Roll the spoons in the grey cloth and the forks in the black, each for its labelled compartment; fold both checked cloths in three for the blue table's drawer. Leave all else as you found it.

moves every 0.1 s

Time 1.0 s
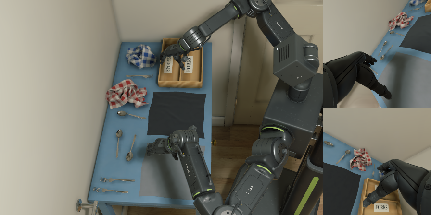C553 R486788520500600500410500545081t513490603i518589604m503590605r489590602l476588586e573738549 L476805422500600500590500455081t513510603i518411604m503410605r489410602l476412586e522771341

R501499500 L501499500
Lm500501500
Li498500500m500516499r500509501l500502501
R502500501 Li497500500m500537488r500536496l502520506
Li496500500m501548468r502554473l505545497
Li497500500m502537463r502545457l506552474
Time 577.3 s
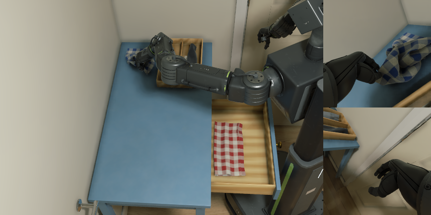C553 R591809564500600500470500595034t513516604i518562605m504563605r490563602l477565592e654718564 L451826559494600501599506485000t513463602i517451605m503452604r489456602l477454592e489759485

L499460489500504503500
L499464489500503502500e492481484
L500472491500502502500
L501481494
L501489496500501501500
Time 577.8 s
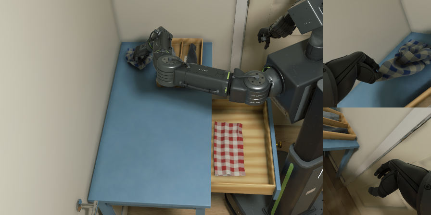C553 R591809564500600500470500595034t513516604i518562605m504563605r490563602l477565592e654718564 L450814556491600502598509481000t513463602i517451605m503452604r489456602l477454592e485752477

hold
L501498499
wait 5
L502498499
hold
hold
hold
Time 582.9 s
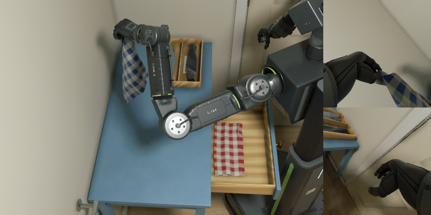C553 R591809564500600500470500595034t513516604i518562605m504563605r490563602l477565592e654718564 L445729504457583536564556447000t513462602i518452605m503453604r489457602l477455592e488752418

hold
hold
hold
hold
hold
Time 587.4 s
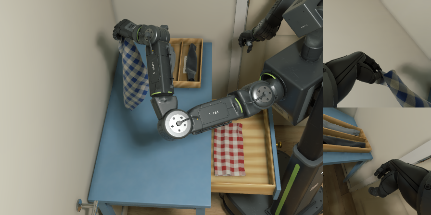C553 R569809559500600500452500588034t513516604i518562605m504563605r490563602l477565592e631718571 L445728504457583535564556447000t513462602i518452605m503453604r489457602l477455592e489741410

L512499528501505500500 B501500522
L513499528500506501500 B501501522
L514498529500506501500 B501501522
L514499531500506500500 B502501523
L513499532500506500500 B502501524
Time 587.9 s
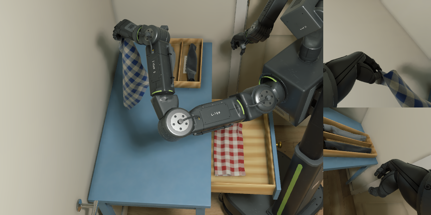C553 R560809556500600500445500584034t513516604i518562605m504563605r490563602l477565592e621718572 L445729503457583536564556447000t513462602i518452605m503453604r489457602l477455592e490737407

L514499533501506500500 B502501524
L514499533501506500500 B502501525
L515499533500506500500 B502501525
L515498534500506500500 B502501525
L515499534500507500500 B501501525
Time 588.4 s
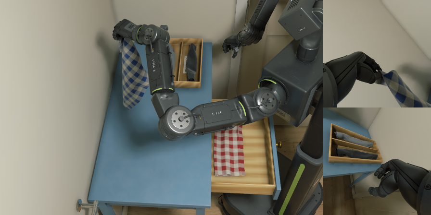C553 R551809552500600500438500579034t513516604i518562605m504563605r490563602l477565592e610718573 L444729503457583536564556447000t513462602i518452605m503453604r489457602l477455592e491733406

L515499535500507501500 B501501526
L515499535500507501500e495489523 B502501526
L515499535501506501500e495489524 B502501527
L515499536501506500500e495490524 B502501527
L515499536500507500500e495491525 B502501527
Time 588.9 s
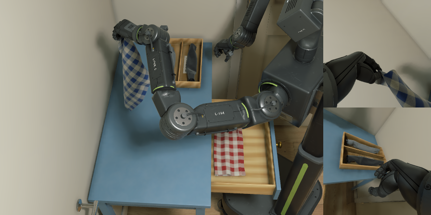C553 R541809546500600500431500572034t513516604i518562605m504563605r490563602l477565592e598718573 L444729503457583536564556447000t513462602i518452605m503453604r489457602l477455592e492728404

L516498535500507500500 B502501526
L515499536500507500500 B502501526
L516499536501507500500 B502501527
L516499536501507500500 B502501527
L515499536500506500500 B502501527
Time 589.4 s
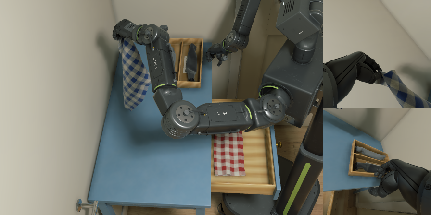C553 R532809539500600500424500565034t513516604i518562605m504563605r490563602l477565592e586718572 L444729504457583536564556447000t513462602i518452605m503453604r489457602l477455592e494726404

L515499536500506501500e496493526 B502501527
L515499536500506501500e497492526 B502501527
L515499535501507500500 B501501526
L515499535501507500500 B501501526
L515499535500507500500 B502501526
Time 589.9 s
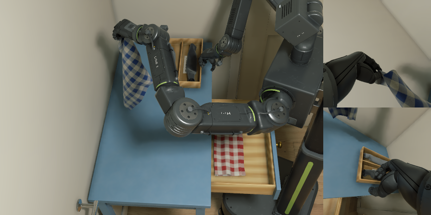C553 R524809532500600500419500558034t513516604i518562605m504563605r490563602l477565592e574718569 L444729504457583536564556447000t513462602i518452605m503453604r489457602l477455592e496723404

L515499535500506500500 B502500526
L514500535500506500500 B502500525
L515499534500506500500e497496525 B502501525
L515499533500507501500e498495524 B502501525
L514499531501506501500 B502501524
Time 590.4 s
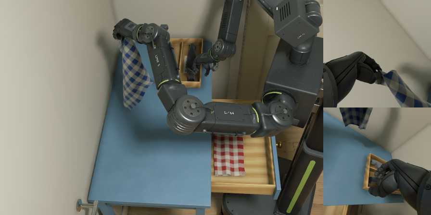C553 R516809524500600500414500550034t513516604i518562605m504563605r490563602l477565592e563718566 L445729504457583535564556447000t513462602i518452605m503453604r489457602l477455592e499721404

L514499531501506500500 B501501524
L514499532501506500500 B501501523
L513499531500506500500 B502501523
L513499531500506501500 B502501523
L512499530500505500500 B502501522
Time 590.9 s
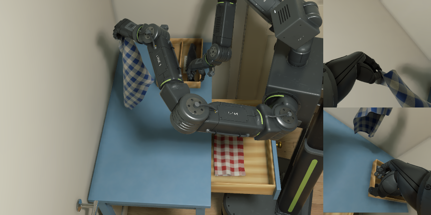C553 R510809517500600500410500543034t513516604i518562605m504563605r490563602l477565592e553718562 L445728504457583536564556447000t513462602i518452605m503453604r489457602l477455592e501720405

L512499528500505500500e499497522 B501501521
L513499527500505500500e499497521 B501501520
L512499527500505501500e500498519 B501500520
L512499526501505501500 B502500520
L510500526501505500500 B502501519
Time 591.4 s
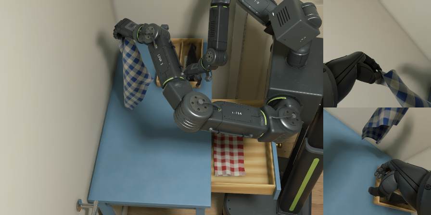C553 R506809509500600500407500536034t513516604i518562605m504563605r490563602l477565592e545718558 L445728504457583536563556447000t513462602i518452605m503453604r489457602l477455592e504719406

L510500524500505500500 B501501518
L510499522500504500500 B501501517
L511499521500504500500 B501500517
L510499521501504500500 B501500516
L508500521501504500500 B501500515
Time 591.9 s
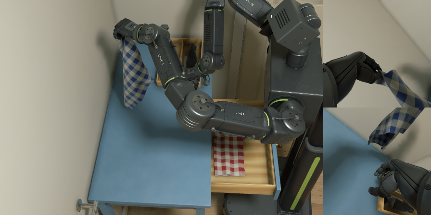C553 R502809503500600500405500530034t513516604i518562605m504563605r490563602l477565592e539718554 L445729504457583536564556447000t513462602i518452605m503453604r489457602l477455592e506720407

L508499519500504501500 B501501514
L508499517500503501500 B501501513
L508499516500503500500e501498514 B501501512
L508499515500503500500 B501500511
L507499514 B501500511
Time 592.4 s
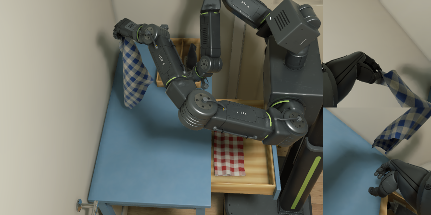C553 R500809498500600500403500526034t513516604i518562605m504563605r490563602l477565592e534718551 L445729505457583536563556446000t513462602i518452605m503453604r489457602l477455592e507719408

L506499513500502500500 B501500510
L506499512500502500500 B500501509
L505499510 B500501507
L505499508501502501500 B500500506
L505499507 B501500506
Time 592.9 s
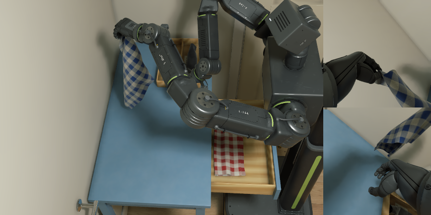C553 R498809495500600500403500523034t513516604i518562605m504563605r490563602l477565592e531718548 L445728505457583536563556447000t513462602i518452605m503453604r489457602l477455592e509719409

L504500507500502500500 B501500505
L503499505 B501500504
L502499503 B500500503
L503499502
hold
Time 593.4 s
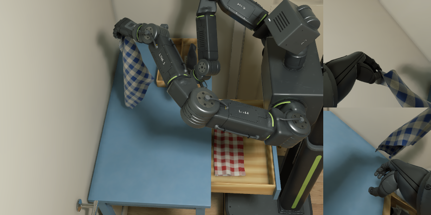C553 R497809494500600500402500522034t513516604i518562605m504563605r490563602l477565592e529718547 L445729505458583536563556446000t513462602i518452605m503453604r489457602l477455592e509720409

hold
hold
hold
hold
hold
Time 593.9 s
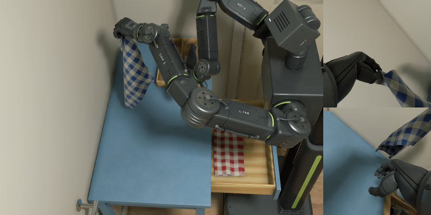C553 R497809494500600500402500522034t513516604i518562605m504563605r490563602l477565592e529718547 L445729506458583536563556446000t513462602i518452605m503453604r489457602l477455592e509720409

hold
hold
R501498500499500500500 L502499495500502500500
R500497500497499501500 L503499490500504500500
R500494501494499502500e508509521 L504499482501507501500
R500492502491498502500e513517532 L505499474501511501500
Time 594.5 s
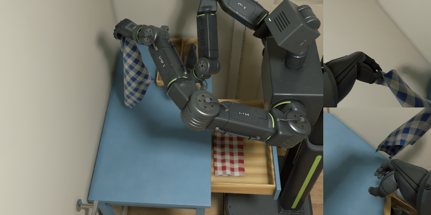C553 R497808494499600497402500521034t513516604i518562605m504563605r490563602l477565592e530719550 L446728503459583538561556444000t513462602i518452605m503453604r489457602l477455592e509720406

R499490503488498502500e518523540 L506499468501514501500
R498489504485497503500t500499500l500501500e523528543 L507499463501517501500
R497487504484497503500e527529544 L509498461501518501500
R497487504483496503500e530529542 L510499460502519501500
R497487504484496503500e529525535 L510499463502519500500
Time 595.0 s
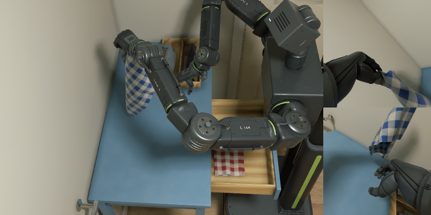C553 R496803495496597477401500517035t513516604i518562605m504563605r490563602l477565592e540729567 L449728489467582547546558433000t513462602i518452605m503453604r489457602l477455592e509726390

R497488503484496503500e528524530 L510499467501518500500
R496488502485496503500e526523526 L511499472501517500500
R496488502485496502500 L513499475501516501500
R496488502485496502500 L514499477502516501500
R496488501485496502500 L515499478502516500500
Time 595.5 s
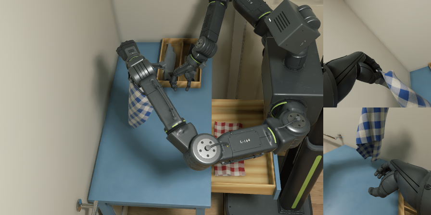C553 R494798495495589456401500511035t513516604i518562605m504563605r490563602l477565592e551738578 L453728478478580555528560425000t513462602i518452605m503453604r489457602l477455592e509737381

R495489500485496502500 L516499480502515500500
R494489500486495502500 L516499481502515500500
R494489499486495501500 L517499482502515500500
R494488498486494501500 L518499484502515500500
R494489498487494500500 L519499485502515500500
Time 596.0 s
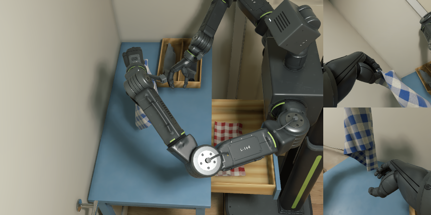C553 R491793494498578438400500504035t513516604i518562605m504563605r490563602l477565592e557741581 L460728470490579561511562422000t513462602i518452605m503453604r489457602l477455592e509743377

R494489498487493500500 L519499487502515500500
R494488498488492500500 L521499489502516500500
R494488498488491499500e497490497 L522500491502517499500
R493487497489490499500e494489495 L524500492502517499500
R491487496490490499500e493505498 L525500492502517499500
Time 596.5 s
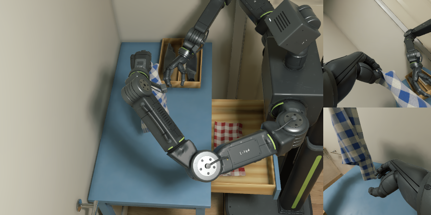C553 R489788493507566425400501491035t513516604i518562605m504563605r490563602l477565592e557738581 L469728466505577564494564424000t513462602i518452605m503453604r489457602l477455592e509748377

R491487495490490500500e494520500 L526500493502517499500
R493488495490490499500 L525500494503517499500e499504502
R495490496491491499500 L521500495502514499500e498505504
R497491497493492500500 L516499496502511500500e498503504
R499495498496495500500 L511499497
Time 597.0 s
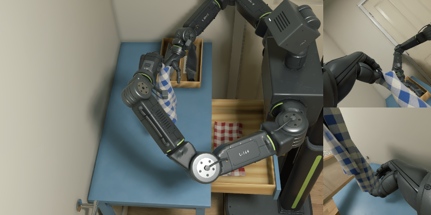C553 R486783492519556419402500478035t513516604i518562605m504563605r490563602l477565592e555747581 L478728464519575564479567428000t513462602i518452605m503453604r489457602l477455592e508750377

hold
hold
hold
hold
hold
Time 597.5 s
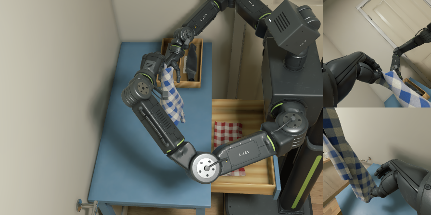C553 R486783491520555419403500476035t513516604i518562605m504563605r490563602l477565592e555748581 L480728463520574564477567429000t513462602i518452605m503453604r489457602l477455592e508751378

hold
L501500499
L502500498
hold
hold
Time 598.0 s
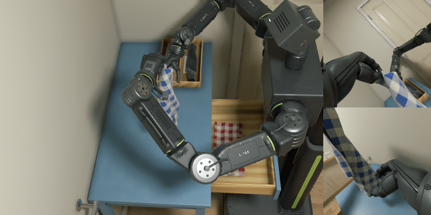C553 R486783491520555419403500476035t513516604i518562605m504563605r490563602l477565592e555748581 L480728463520574564477567429000t513462602i518452605m503453604r489457602l477455592e508751377

hold
hold
hold
hold
hold
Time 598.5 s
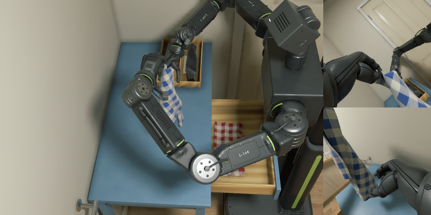C553 R486783491520555419403500476035t513516604i518562605m504563605r490563602l477565592e555748581 L480728463520574564477567429000t513462602i518452605m503453604r489457602l477455592e509751377

hold
hold
hold
hold
hold
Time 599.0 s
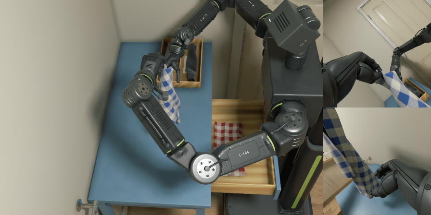C553 R486783491520555419403500476035t513516604i518562605m504563605r490563602l477565592e555748581 L480728463520574564477567429000t513462602i518452605m503453604r489457602l477455592e509751377

hold
hold
hold
hold
hold
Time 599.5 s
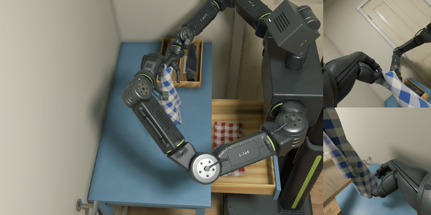C553 R486783491520555419403500476035t513516604i518562605m504563605r490563602l477565592e555748581 L480728463520574564477567429000t513462602i518452605m503453604r489457602l477455592e509751377

hold
hold
hold
hold
hold
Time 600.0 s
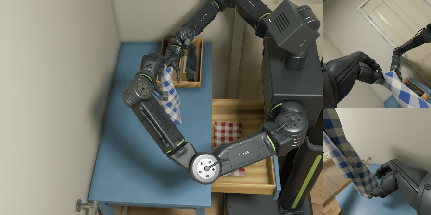C553 R486783491520555419403500476035t513516604i518562605m504563605r490563602l477565592e555748581 L480728463520574564477567429000t513462602i518452605m503453604r489457602l477455592e509751377

hold
hold
hold
hold
hold
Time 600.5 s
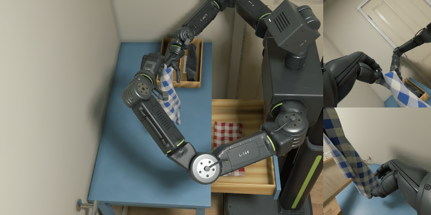C553 R486783491520555419403500476035t513516604i518562605m504563605r490563602l477565592e555748581 L480728463520574564477567429000t513462602i518452605m503453604r489457602l477455592e509751377

hold
hold
hold
hold
hold
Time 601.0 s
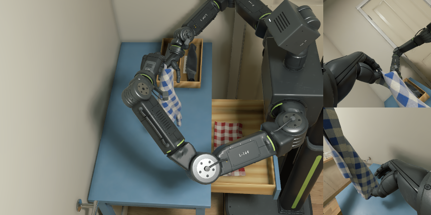C553 R486783491520555419403500476035t513516604i518562605m504563605r490563602l477565592e555748581 L480728463520574564477567429000t513462602i518452605m503453604r489457602l477455592e509751377

hold
hold
hold
hold
hold
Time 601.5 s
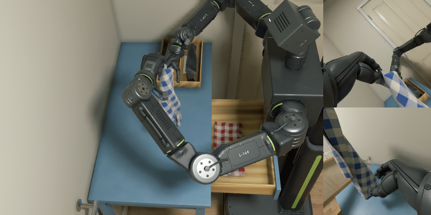C553 R486783491520555419403500476035t513516604i518562605m504563605r490563602l477565592e555748581 L480728463520574564477567429000t513462602i518452605m503453604r489457602l477455592e509751377

hold
hold
hold
hold
hold
hold
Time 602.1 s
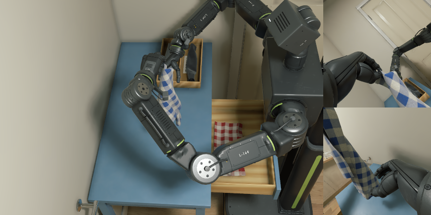C553 R486783491520555419403500476035t513516604i518562605m504563605r490563602l477565592e555748581 L480728463520574564477567429000t513462602i518452605m503453604r489457602l477455592e509751377

hold
hold
hold
hold
hold
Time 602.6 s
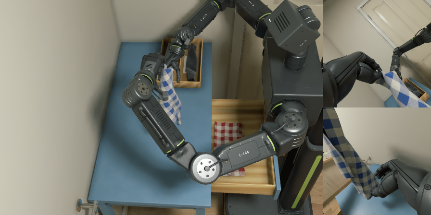C553 R486783491520555419403500476035t513516604i518562605m504563605r490563602l477565592e555748581 L480728463520574564477567429000t513462602i518452605m503453604r489457602l477455592e509751377

hold
hold
hold
hold
hold
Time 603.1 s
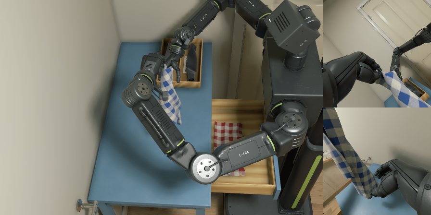C553 R486783491520555419403500476035t513516604i518562605m504563605r490563602l477565592e555748581 L480728463520574564477567429000t513462602i518452605m503453604r489457602l477455592e509751377

hold
hold
hold
hold
hold
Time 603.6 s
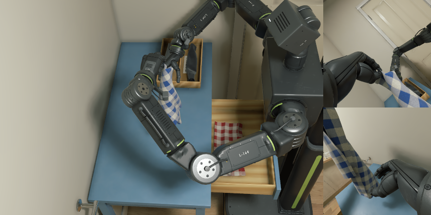C553 R486783491520555419403500476035t513516604i518562605m504563605r490563602l477565592e555748581 L480728463520574564477567429000t513462602i518452605m503453604r489457602l477455592e509751377

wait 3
R502490493
R504479486l500499500
R506465476
R507457470
R507458470t500501500
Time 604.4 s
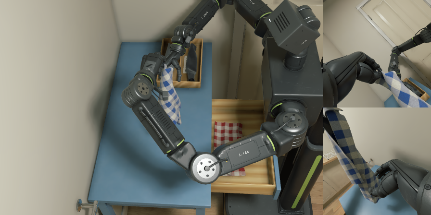C553 R487774485520555419403500476035t513515604i518562605m504563605r490563602l477565592e553742580 L480728463520574564477567429000t513462602i518452605m503453604r489457602l477455592e509751377

R506464475
R505478485e494480492
R503489493
hold
hold
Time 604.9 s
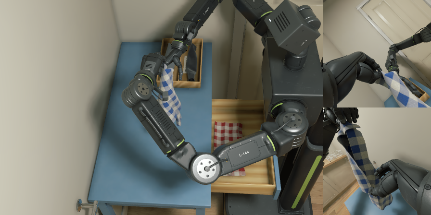C553 R488765479520555419403500476034t513516604i518562605m504563605r490563602l477565592e551733577 L480728463520574564477567429000t513462602i518452605m503453604r489457602l477455592e509751377

hold
hold
hold
hold
hold
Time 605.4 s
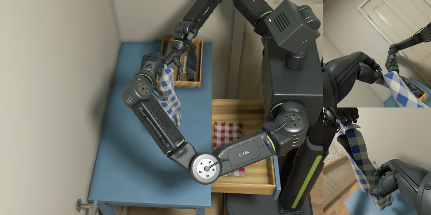C553 R488765479520555419403500476034t513516604i518562605m504563605r490563602l477565592e551733577 L480728463520574564477567429000t513462602i518452605m503453604r489457602l477455592e509751377

hold
R504496497
R506492495
R509489492
R510489490
R508492489
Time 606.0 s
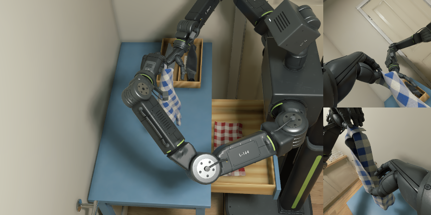C553 R491761476520555419403500476034t513516604i518562605m504563605r490563602l477565592e551730576 L480728463520574564477567429000t513462602i518452605m503453604r489457602l477455592e509751377

R506496489
R504498489
R503499489
R502500488
R502500486
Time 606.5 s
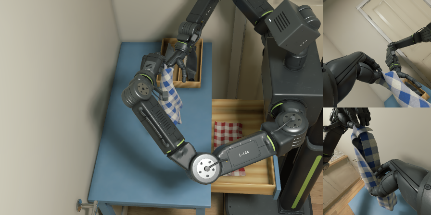C553 R492761472520555419403500476034t513516604i518562605m504563605r490563602l477565592e549726573 L480728463520574564477567429000t513462602i518452605m503453604r489457602l477455592e509751377

R502502484
R501502484
R501502486
R501501490
hold
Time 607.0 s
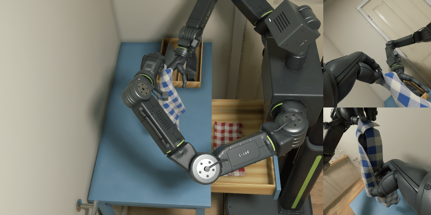C553 R491762466521555419403500476034t513516604i518562605m504563605r490563602l477565592e546720568 L480728463520574564477567429000t513462602i518452605m503453604r489457602l477455592e509751377

hold
R501500499
hold
hold
hold
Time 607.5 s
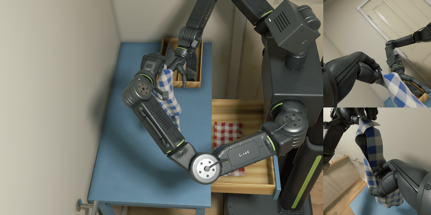C553 R491762466520555419403500476034t513516604i518562605m504563605r490563602l477565592e546719567 L480728463520574564477567429000t513462602i518452605m503453604r489457602l477455592e509751377

hold
hold
hold
hold
hold
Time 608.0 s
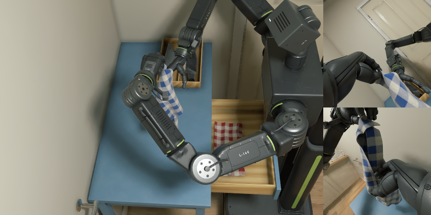C553 R491762466520555419403500476034t513516604i518562605m504563605r490563602l477565592e546719567 L480728463520574564477567429000t513462602i518452605m503453604r489457602l477455592e509751377

hold
hold
hold
hold
hold
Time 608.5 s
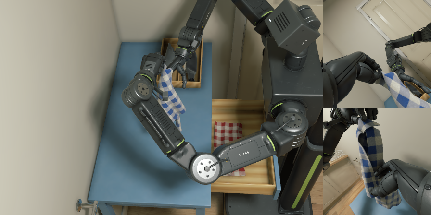C553 R491762466520555419403500476034t513516604i518562605m504563605r490563602l477565592e546719567 L480728463520574564477567429000t513462602i518452605m503453604r489457602l477455592e509751377

hold
hold
hold
hold
hold
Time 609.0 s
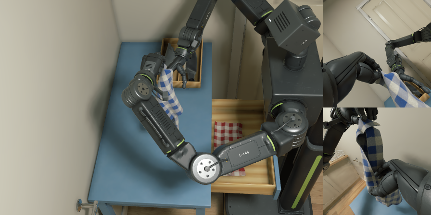C553 R491762466520555419403500476034t513516604i518562605m504563605r490563602l477565592e546719567 L480728463520574564477567429000t513462602i518452605m503453604r489457602l477455592e509751377

hold
hold
hold
hold
hold
